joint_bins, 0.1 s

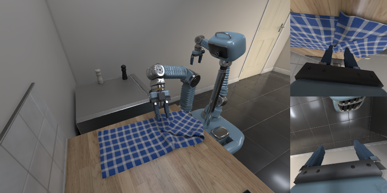R joints -12 12 16 64 -23 113 21, 425 -202 931, 0 0 -100, 0 100 0, 94. L joints 75 -23 -22 75 -41 90 63, -167 545 968, -61 14 -78, -21 -98 0, 38. Torso joints 238. Camera -575 806 1405, 77 -33 -55, -41 -91 -4

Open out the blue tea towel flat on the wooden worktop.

128 128 128 128 128 128 128 255 129 124 128 138 127 123 132 102 128
